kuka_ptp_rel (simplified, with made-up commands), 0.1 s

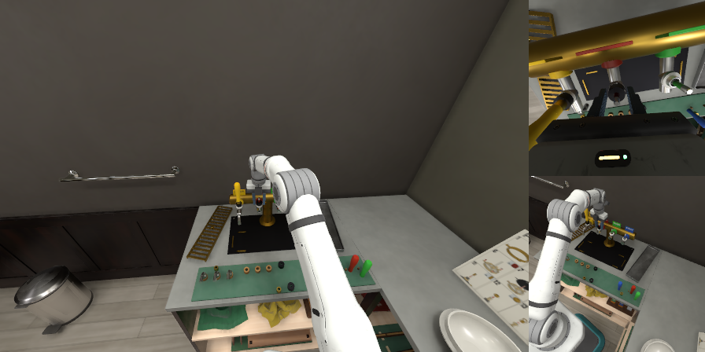R joints -24 50 62 0 68 18, 688 278 224, 0 0 -100, 11 -99 0, 36. Torso joints 552. Base. Camera 12 162 806, 84 11 -53, 13 -99 0

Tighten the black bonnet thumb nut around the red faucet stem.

PTP_REL {A1 0.00, A2 0.04, A3 -0.01, A4 -0.01, A5 -0.05, A6 -11.77}
